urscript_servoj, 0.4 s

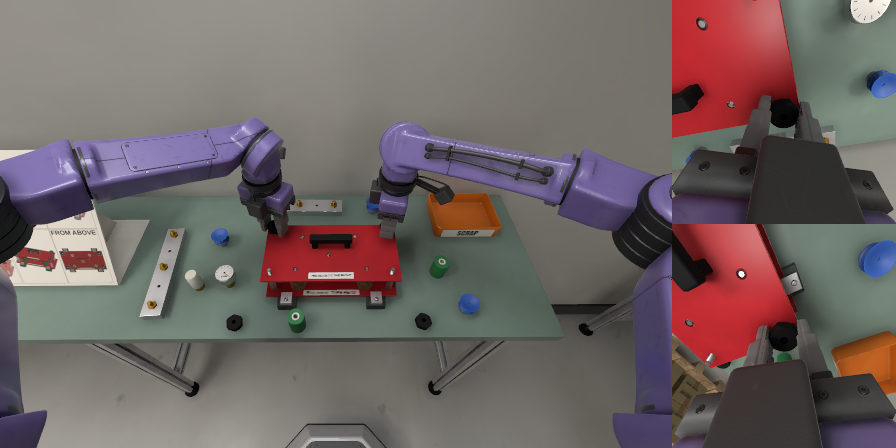R joints 99 31 75 89 -53 -96 8, 537 -113 112, 0 0 -100, 98 -22 0, 30. L joints 105 32 67 91 76 90 5, 536 132 112, 0 1 -100, 39 92 0, 30. Torso joints 788. Base. Head 0 52. Camera 126 0 638, 62 0 -78, 0 -100 0
servoj([1.7237, 0.5420, 1.3097, 1.5598, -0.9323, -1.6726, 0.1470]) # right
rq_move(173) # right
servoj([1.8339, 0.5664, 1.1672, 1.5890, 1.3301, 1.5724, 0.0851]) # left
rq_move(173) # left
set_torso([0.788])
set_base([0.000, 0.000, 0.0000])
set_head([-0.0003, 0.9008])

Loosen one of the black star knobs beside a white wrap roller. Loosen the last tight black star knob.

servoj([1.5927, 0.5587, 1.4849, 1.5601, -0.9901, -1.8078, -0.9077]) # right
rq_move(254) # right
servoj([1.7927, 0.5833, 1.2308, 1.5935, 1.2692, 1.6195, 1.2048]) # left
rq_move(253) # left
set_torso([0.786])
set_base([0.000, 0.000, 0.0001])
set_head([-0.0028, 0.8998])
